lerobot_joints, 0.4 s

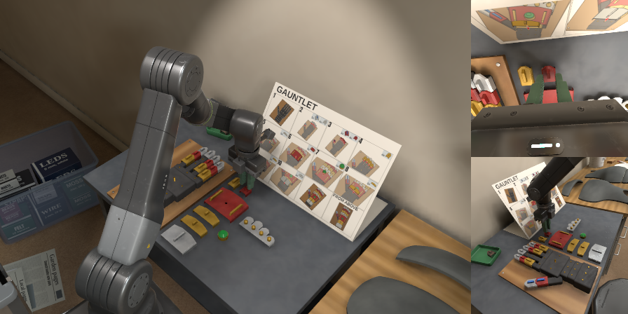R joints -22 49 84 0 48 19, 571 134 32, 0 0 -100, 5 -100 0, 20. Torso joints 446. Base. Camera -113 -556 1057, 49 53 -69, 73 -68 0
{"j1.pos": -21.7, "j2.pos": 48.7, "j3.pos": 83.5, "j4.pos": 0.1, "j5.pos": 47.7, "j6.pos": 18.8, "grip.pos": 18, "t1.pos": 446.0, "forward.pos": 0.0, "left.pos": 0.0, "turn_left.pos": 0.0}

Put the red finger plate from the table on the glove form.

{"j1.pos": -21.9, "j2.pos": 49.2, "j3.pos": 83.6, "j4.pos": -0.1, "j5.pos": 47.2, "j6.pos": 19.1, "grip.pos": 18, "t1.pos": 446.0, "forward.pos": 0.0, "left.pos": 0.0, "turn_left.pos": 0.0}
